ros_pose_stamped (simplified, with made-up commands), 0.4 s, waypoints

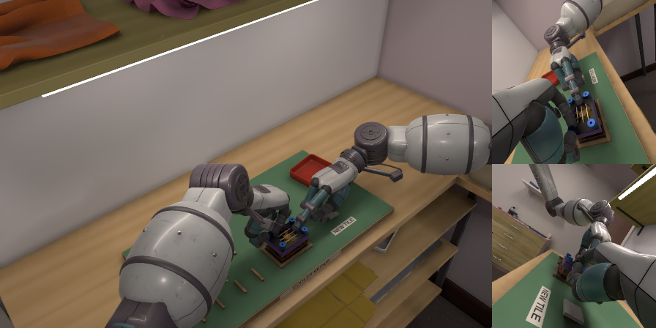R 619 -93 24, 0 61 -79, 2 79 61, 0, tips 44 95 117, 40 136 150, 8 49 80. L 625 31 62, 0 0 -100, -24 97 0, 0, tips 20 -44 132, 29 -69 135, 9 -56 79. Base. Camera 135 471 799, 61 -48 -63, -64 -77 -3
right_pose: {position: {x: 0.6186, y: -0.0933, z: 0.0242}, orientation: {x: -0.007, y: -0.947, z: -0.321, w: 0.003}}
right_gripper: {position: 0.0000}
right_thumb: {thumb_x: 0.0442, thumb_y: 0.0955, thumb_z: 0.1168}
right_index: {index_x: 0.0399, index_y: 0.1362, index_z: 0.1495}
right_middle: {middle_x: 0.0075, middle_y: 0.0495, middle_z: 0.0803}
left_pose: {position: {x: 0.6247, y: 0.0314, z: 0.0616}, orientation: {x: 0.119, y: -0.993, z: 0.002, w: 0.002}}
left_gripper: {position: 0.0000}
left_thumb: {thumb_x: 0.0203, thumb_y: -0.0442, thumb_z: 0.1321}
left_index: {index_x: 0.0287, index_y: -0.0691, index_z: 0.1348}
left_middle: {middle_x: 0.0087, middle_y: -0.0562, middle_z: 0.0787}
base: {forward: 0.0000, left: 0.0000, turn_left: 0.000}

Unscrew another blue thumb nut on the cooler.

right_pose: {position: {x: 0.6189, y: -0.0955, z: 0.0121}, orientation: {x: -0.001, y: -0.954, z: -0.300, w: 0.005}}
right_thumb: {thumb_x: 0.0441, thumb_y: 0.0954, thumb_z: 0.1167}
right_index: {index_x: 0.0373, index_y: 0.1110, index_z: 0.1556}
right_middle: {middle_x: 0.0075, middle_y: 0.0495, middle_z: 0.0801}
left_pose: {position: {x: 0.6276, y: 0.0335, z: 0.0617}, orientation: {x: 0.211, y: -0.977, z: -0.001, w: 0.004}}
left_thumb: {thumb_x: 0.0308, thumb_y: -0.0589, thumb_z: 0.1249}
left_index: {index_x: 0.0300, index_y: -0.0557, index_z: 0.1274}
left_middle: {middle_x: 0.0087, middle_y: -0.0553, middle_z: 0.0794}
base: {forward: -0.0005, left: -0.0007, turn_left: 0.000}
